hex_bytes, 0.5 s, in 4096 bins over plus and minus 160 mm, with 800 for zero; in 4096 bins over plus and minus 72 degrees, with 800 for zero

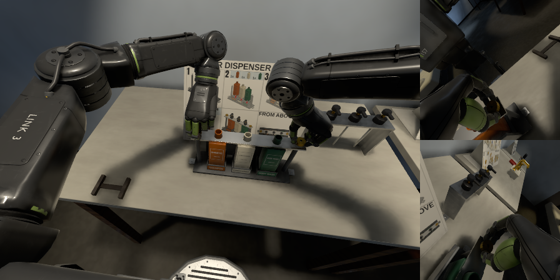R 253 396 328, 0 100 0, 100 0 -4, 18, tips 15 31 124, 25 65 125, 6 64 125, -10 43 56, -22 41 51. L -38 398 368, 1 100 0, 24 0 97, 19, tips 17 -29 125, 23 -64 125, 6 -62 124, -11 -43 56, -22 -42 51. Base. Head 7 50. Camera 570, 0 77 64, 100 0 0

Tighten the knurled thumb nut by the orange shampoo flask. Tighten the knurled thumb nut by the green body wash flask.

7F18078168077FD80AF8080080080080080080080080080080080080080080080080080880980C7EE809F5D7F4815807800800800800800800800800800800800800800800800800800
